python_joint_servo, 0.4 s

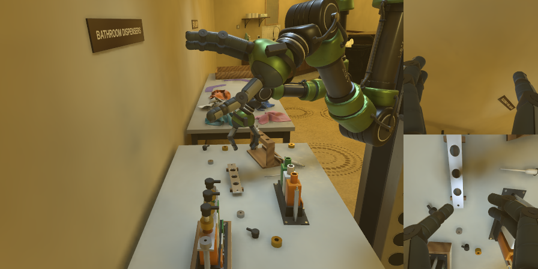R joints -24 -12 111 -9 -61 -166, 423 -84 177, -2 -1 -100, -98 -20 2, 52, tips 0 -35 145, 12 34 146, -12 34 146. L joints 35 3 141 -11 -86 -46, 512 495 571, 96 28 -8, -25 64 -73, 126, tips 0 75 145, 12 -74 147, -12 -74 147. Torso joints 838. Base. Camera 467 962 653, 11 -92 -37, -99 -9 -7
right.servo_j([-0.418, -0.207, 1.936, -0.155, -1.070, -2.899])
right.gripper.move(0.052)
right.move_thumb(0.000, -0.035, 0.145)
right.move_index(0.012, 0.034, 0.146)
right.move_middle(-0.012, 0.034, 0.146)
left.servo_j([0.614, 0.044, 2.466, -0.186, -1.509, -0.807])
left.gripper.move(0.126)
left.move_thumb(0.000, 0.075, 0.145)
left.move_index(0.012, -0.074, 0.147)
left.move_middle(-0.012, -0.074, 0.147)
torso.move(0.838)
base.move(0.000, 0.000, 0.000)

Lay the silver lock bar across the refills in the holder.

right.servo_j([-0.323, -0.117, 1.586, -0.205, -0.794, -2.826])
right.move_index(0.012, 0.034, 0.147)
left.servo_j([0.615, 0.044, 2.469, -0.185, -1.511, -0.809])
